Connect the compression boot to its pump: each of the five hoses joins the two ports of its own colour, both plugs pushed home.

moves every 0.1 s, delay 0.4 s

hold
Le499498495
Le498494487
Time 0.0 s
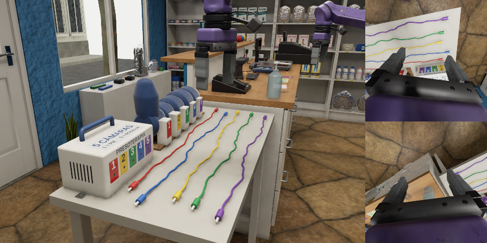C518 R655538588500600500432500426094e720503538 L519532424500600500432500426094e602468418

Le497492481
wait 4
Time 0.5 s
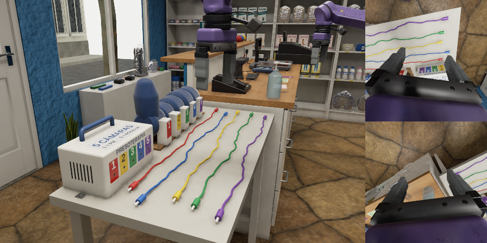C518 R655538588500600500432500426094e720503538 L519532424500600500432500426094e602467414

B502500502
B508500512
B518500528
R497500501 L498501500 B528501546
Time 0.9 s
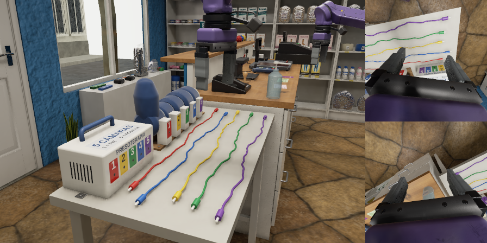C518 R655538588500600500432500426094e720503538 L519532424500600500432500426094e602466413

R494501501 L496503500 B537502559
B544503569
R496500499 L498501498 B548503573
L499500498 B548503574
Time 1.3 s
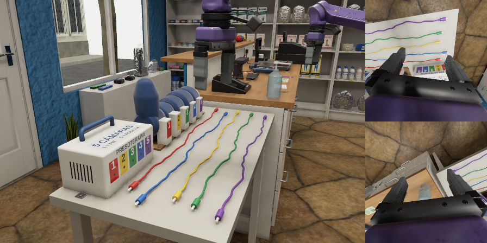C518 R645538590499600500436500423094e714503542 L517531420499600500436500423094e600466413

B546503571
B542503565
B535502553
R502499499 B525501537
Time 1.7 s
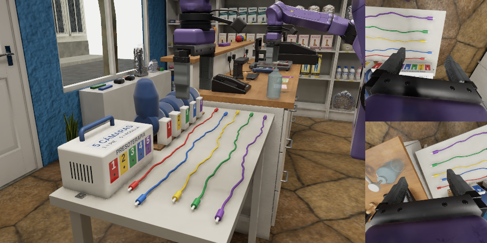C518 R597538593500600500452500412094e677503558 L504532402500600500452500412094e589466411

R504499500 L503499501 B513501520
R506499501
R506499501 L504497502
hold
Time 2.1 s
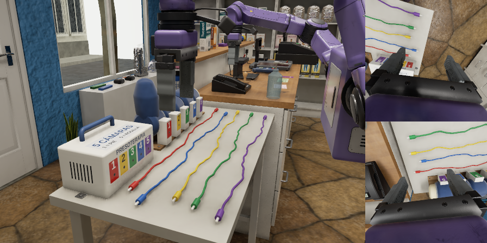C518 R554538588501600500468500405094e637503568 L496532384500600500468500405094e578466407

hold
hold
R499500500
hold
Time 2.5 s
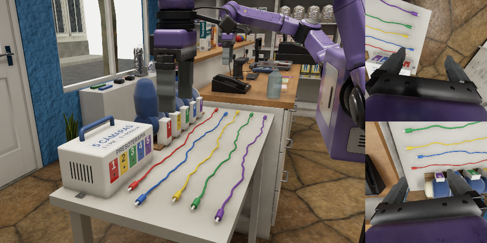C518 R551538588500600500470500405094e630503569 L497532382500600500470500405094e576466406

hold
B500500500
L500503499499498499500
L502508499498494498500e499500498
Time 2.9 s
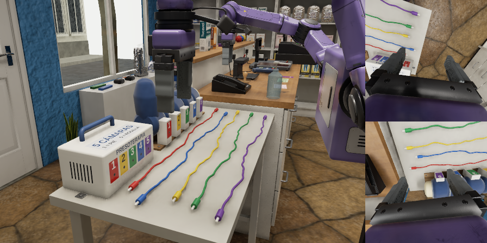C518 R551538588500600500470500405094e630503569 L496532382500600500470500405094e576466406

L505514498497489497500e498499495
L507519498495484496500e498498492
L508524497493481495500e496499491
L509528497491477495500e495499490
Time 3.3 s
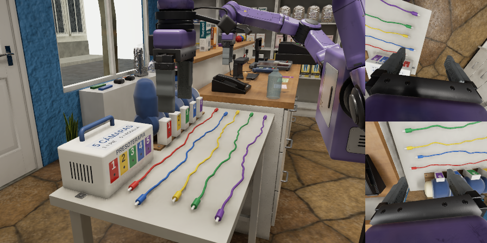C518 R551538588500600500470500405094e630503570 L496532382500600499471500404094e576466406

L510531498490475496500e495499488
L510533499488473498500e495498487
L511534501486473500500e494499485
L510533503485472503500e494499484
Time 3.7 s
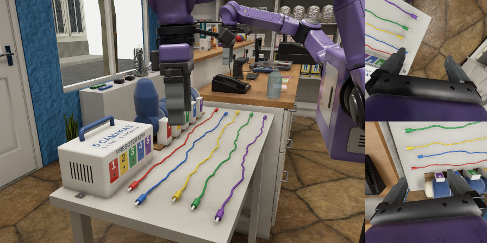C518 R551538588500600500470500405094e630503570 L499541381508599492494493400094e575466403

L509532506486473507500e495499484
L507530509487474510500e495499483
L506528512489476513500e495499483
L503525516491478515500e495500483
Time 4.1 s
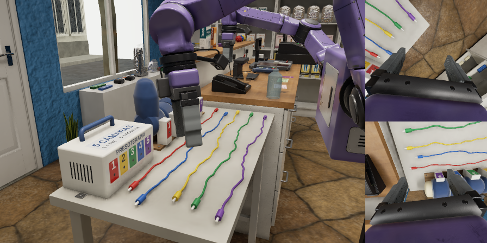C518 R551538588500600500470500405094e630503569 L503553381513597480527477407094e572465398

L502523519493480517500e495500483
L501520522496482518500e495501484
L500517524499484518500e496501484
L499513525502486517500e497501486
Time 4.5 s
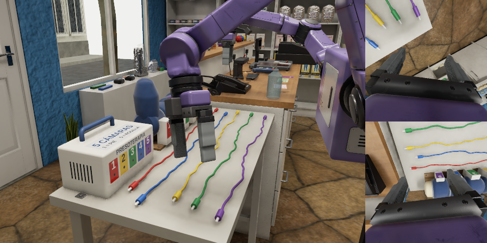C518 R551538588500600500470500405094e630503570 L505563385507595469557470424094e570465392

L499510524504488515500e497501487
L500507522505490513500e498501489
L501506519505492511500e499501490
L501504515504494508500e499501493
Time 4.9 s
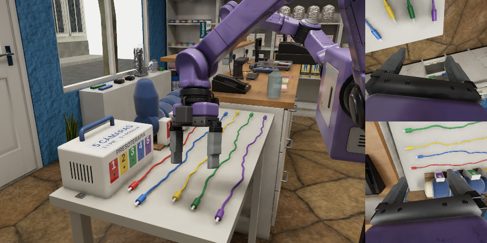C518 R551538588500600500470500405094e630503570 L505569392496594465575480437094e569465388

L500502511503496505500e499501495
hold
L500500502501500501500
hold
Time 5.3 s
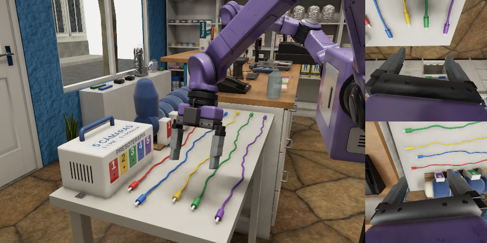C518 R551538588500600500470500405094e630503570 L505572400485594469584496446094e568466385

hold
hold
hold
R500501499500499500500
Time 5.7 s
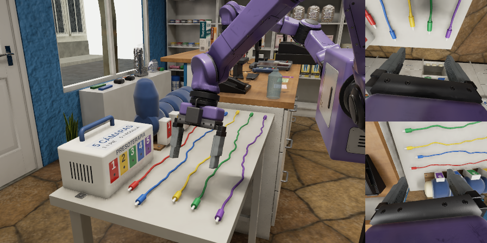C518 R551538588500600500470500405094e630503569 L505572402482594471585500448094e568466383

R500502499500496500500
R500504498500493500500
R500506498500489499500
R500509497500485499500e499506503
R500511497499480499500e499508504
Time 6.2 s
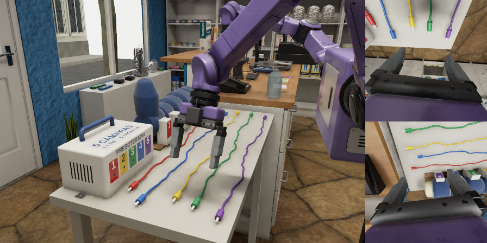C518 R551539587500600500471500404094e630503570 L505572402482594471585500448094e568466383

R500513496499477499500e500511505
R501514495499473499500e500510504
R501516494499470499500e500511504
R502517494499466499500e501511504
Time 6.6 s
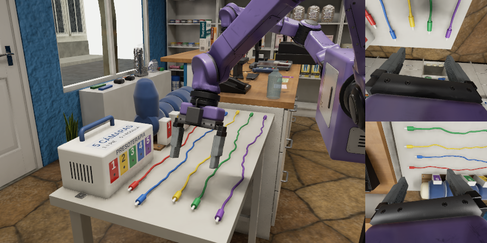C518 R551541586501600500488500401094e630505570 L505572402482594471585500448094e568466383

R502518494499463498500e500514505
R503519494498460499500e502515505
R504520494498458499500e503516505
R505520494498456499500e506515504
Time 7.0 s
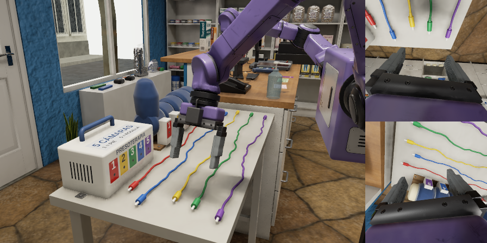C518 R551546585502600499519499402094e630508571 L505572402482594471585500448094e568466383

R506520494498454499500e506516504 L500500500
R507520494498451499500e507517504
R508519495498450500500e508518504
R509519496498448500500e511516503
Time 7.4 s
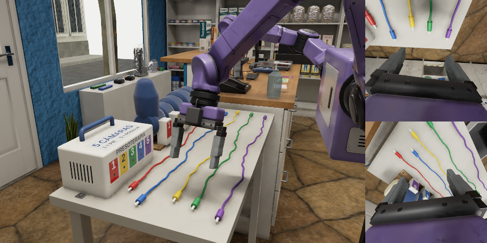C518 R552553583504600499564496423094e631513573 L505572402482594471585500448094e568466383

R510518497498448500500e512515502
R511517497499447499500e511516502
R512516498500447499500e511517502
R514515499500446499500e514515501
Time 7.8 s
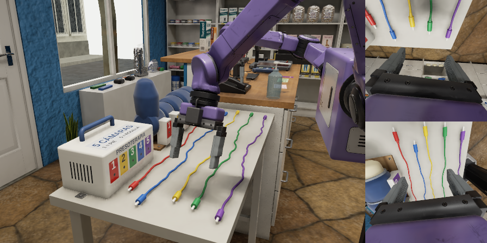C518 R554560581506600500596494473094e633519575 L505572402482594471585500448094e568466383

R514514500500446498500e515512500
R515512501500446498500e515511500
R515511502501447497500e515511499
R516509502501448497500
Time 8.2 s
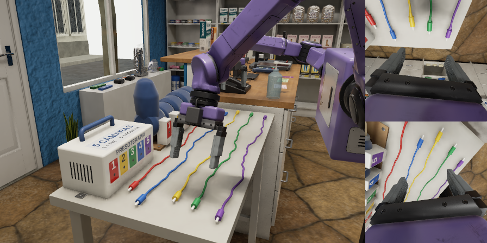C518 R559567580506600503589493545094e639526575 L505572402482594471585500448094e568466383

R516508503502449496500
R517506504502451495500
R517505504503452494500
R517504505503454493500
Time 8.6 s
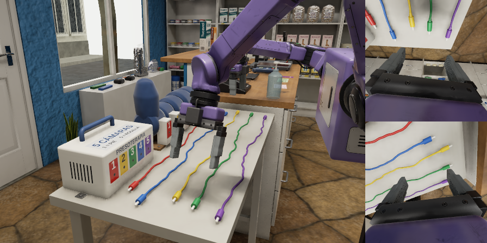C518 R564571581506600507550491586094e643529575 L505572402482594471585500448094e568466383

R516503504503456492500e515501496 Le500499500
R515502505503458492500
R515501505504459491500
R515500505504460491500
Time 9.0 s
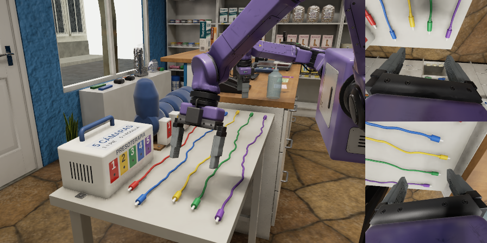C518 R571573582505599514483487598094e650533574 L505572402482594471585500448094e568466383

R514499504504465491500
R513499504503469491500
R511498504503472492500e510496496 Le500500499
R510498503503475492500
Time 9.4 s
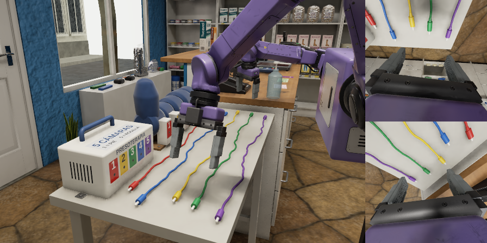C518 R575574584506598521441487580094e654533573 L505572402482594471585500448094e568466383

R509498503503477492500
R508498502502481493500
R506498502502484494500
R505499502501488496500
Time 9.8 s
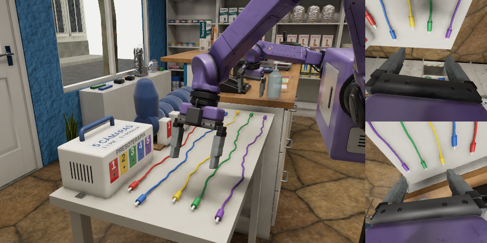C518 R580573585507596528413492548094e660532571 L505572402482594471585500448094e568466383

R503499501501491497500
R502499501501495498500
R501499500
hold
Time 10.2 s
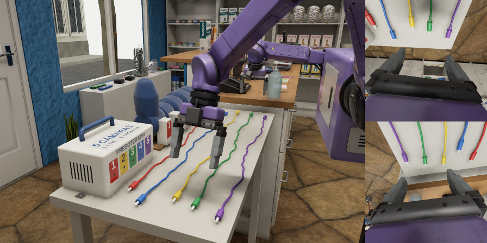C518 R582573586508594532404498529094e661532570 L505572402482594471585500448094e568466383

hold
R508502496500501500460 L509502496500498500460
R518505492499503500460 L518505492500496500460
R529513488499506500460 L530513487500494500460
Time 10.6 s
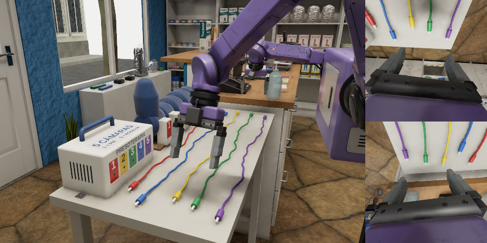C518 R583572586508594534403500523094e662532570 L505572402482594471585500448094e568466383

R535522486500507500467 L535522485500493500464e510496506
R531535487500508500500e527500484 L533535486500492500500e499500515
R523542489500507500500 L524542489500492500500e486506523
R513541493499507500500 L515541494500493500500e481509527
R508533496499505500500 L508533497500495500500
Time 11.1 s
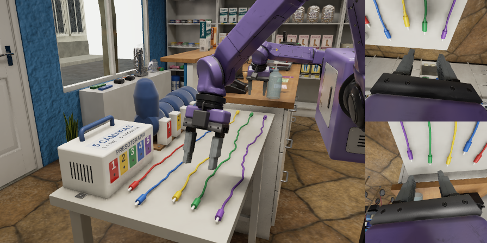C518 R588574584509594533404500526052e667532568 L510574400483594470587500451054e571465384

R504519498500504500500 L504519499500497500500
hold
hold
R500499500
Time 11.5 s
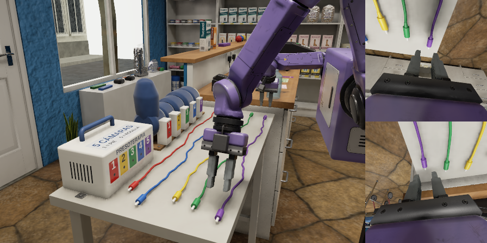C518 R598589580512594532407500536028e675533563 L520589396486594469592500460028e566467393

hold
hold
hold
R499509501 L500509498
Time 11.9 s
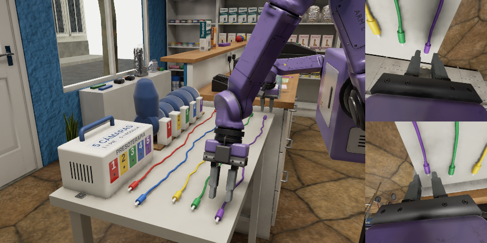C518 R599592580513594532408500538028e675533563 L521592395487594468593500462028e565468395

R497518502 L500518497500499500500
R497524502 L500524497
R497523502500499500500 L500522499
R499519501 L500518499
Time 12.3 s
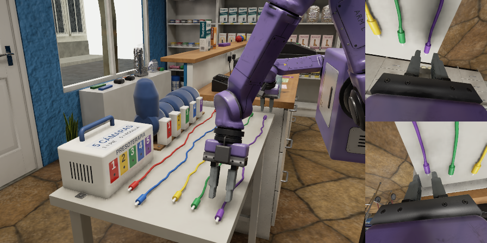C518 R598592580513594532408500538028e675533563 L521592396487594468592500462028e565468395

R500513500 L501513499
R501507499500500500500 L500508500
hold
hold
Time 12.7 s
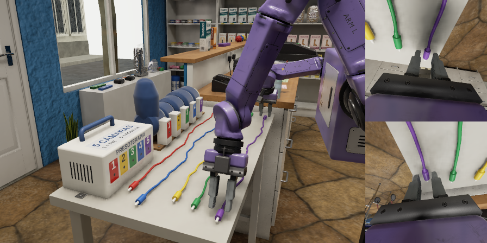C518 R598599581513594532408500538028e673533564 L521599395487594468593500463028e561471400

R500502499499500500473 L500502500500500500472
hold
hold
hold
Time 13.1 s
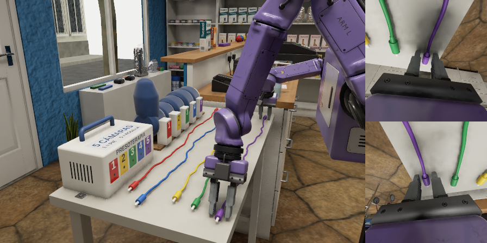C518 R598603581513594532407500537028e673534564 L521603395487594468593500463028e559473404

hold
R499502500500500500500
hold
hold
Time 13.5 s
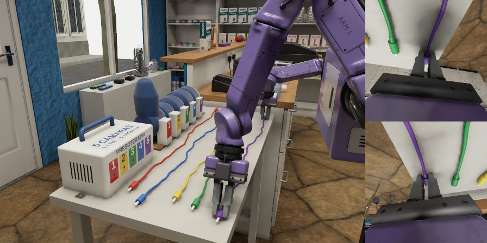C518 R598603580513594531407500538014e673534564 L521603395487594468593500463014e559473404

R499496500 L498496500
R499489500500499500500 L498488500e506492483
R498479501500495500500 L498476501501505499500e514485474
R498471500500490500500 L499468503500510500500e521481468
R493465500500485500500 L496462508500516500500e525482468
R486464499500481500500 L491463516500520500500e523486469
R476469499500478500500 L484469526500522500500e513493477
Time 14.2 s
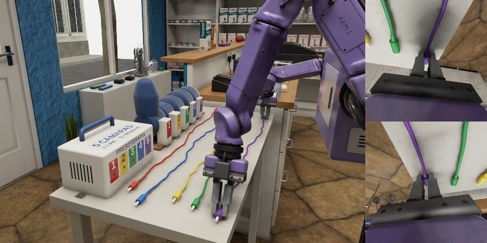C518 R598601581513594532407500537014e673534564 L521601395487594468593500463014e560472402

R468476498500478500500 L480479534500522500500
R461485498500478500500 L478489540500522500500
R458492497500478500500 L477495543500522500500
R456497497500477500500 L477499543500523500500
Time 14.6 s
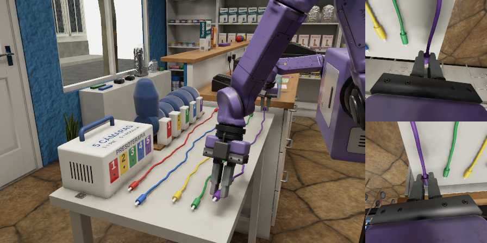C518 R595590580507594533402500522014e675533563 L520589397482594471585500448014e568466391

R456499496500477500500 L477500543500523500500e478511504
R456500496500478500500 L477501543501523500500
R457500496500478501500 L477501543501522500500
R457500496500478501500 L478501543501522500500
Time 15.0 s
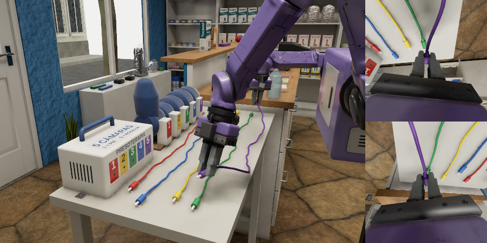C518 R583583580498594534400500494014e667532567 L512583410475594477568500426014e566467388

R457500496500478501500 L478500543500523500500
R457501496500478500500 L478500543501523500500e477517504
R457501496500478501500 L478500543501523500500e476519503
R457503496500477501500 L477502542501522500500e476522504
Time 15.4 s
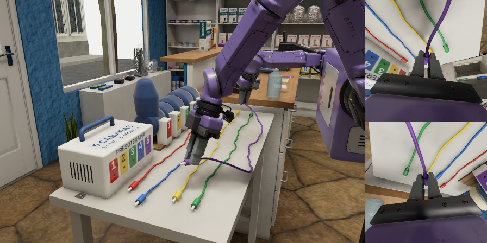C518 R567583578490594532406501467014e656533572 L504583426470594485545500410014e558471390

R458505497500477501500 L477504541500523500500e476524506
R463508499500477500500 L478507537500523501500e476525505
R468510500500478500500 L479510532501523501500
R475512501500478501500 L482513523501522500500
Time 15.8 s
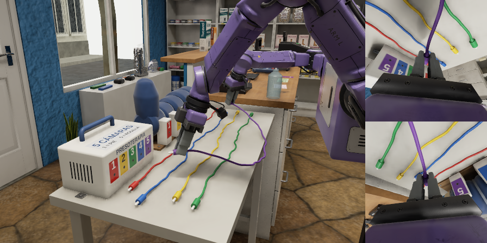C518 R550584577480594527420500440014e642533575 L495583443467594495514500401014e548479393

R481513502500479501500 L484514515501522500500
R487511502500481501500 L488513509501520500500
R492509502500484500500 L492510505501516501500
R496505501 L496506503500510501500
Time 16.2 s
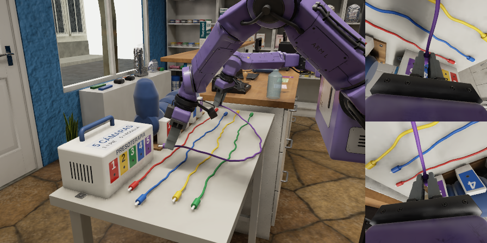C518 R536587576473594520440500420014e634533576 L487586456466594504486500401014e540488394

hold
R500500500500499500500 L500501500500501500500
hold
hold
